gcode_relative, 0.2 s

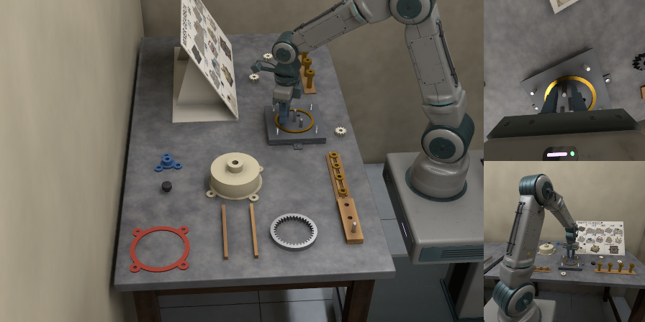R 460 -194 43, 0 0 -100, -33 -94 0, 26. Base. Camera 657 1277 1161, -4 -75 -66, -100 5 0

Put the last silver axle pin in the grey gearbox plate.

G91 G1 X-0.1 Y0.7 Z24.6
